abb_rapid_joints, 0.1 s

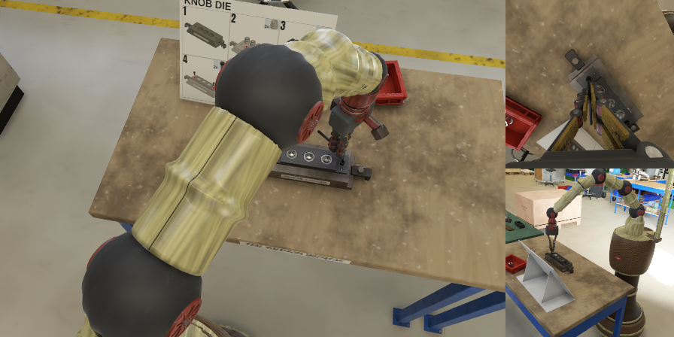R joints 29 38 22 74 1 45 -78, 633 -325 105, 1 1 -100, -75 66 0, 5. Torso joints 310. Base. Camera 89 -196 968, 47 8 -88, 13 -99 -2
MoveAbsJ [28.8,38.0,22.0,74.1,1.0,45.3,-77.9], vmax, fine, tool0;
g_MoveTo 4.5;
Set_torso [310.1];
Set_base [0.0,0.0,0.0];

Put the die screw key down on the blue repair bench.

MoveAbsJ [25.9,33.1,23.7,78.8,-2.0,41.8,-75.0], vmax, fine, tool0;
g_MoveTo 0.0;
